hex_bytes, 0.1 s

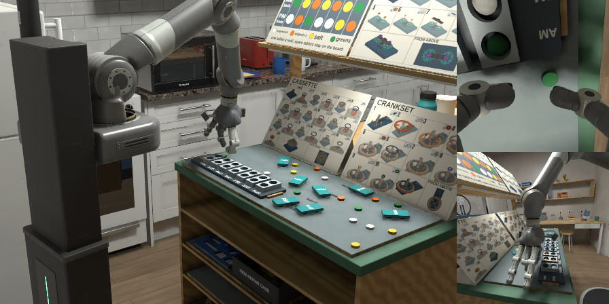R -9 648 1973, -6 99 12, -38 -13 91, 34, tips 0 -30 158, 30 124 158, 0 27 160, -30 124 157. Base. Camera 702, 0 32 95, 100 0 0

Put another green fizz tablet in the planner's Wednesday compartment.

7ED86384D8107FA7DBC61800800800800800800800800800800800800800800800
